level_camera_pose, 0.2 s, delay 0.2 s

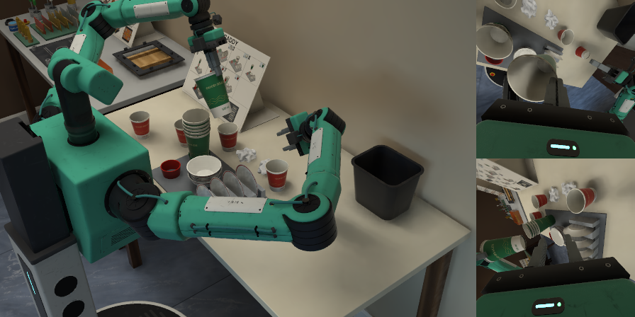R 92 947 1382, -50 62 60, 34 78 -53, 35. L -99 802 1546, 26 91 -33, 75 -40 -52, 2. Camera 1191, -3 59 81, 100 5 0
R523737596450562560534578447035 L475700637526591467575460448002

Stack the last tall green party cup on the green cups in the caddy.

R523753604483596523549529418030 L464707647493600504582508443000
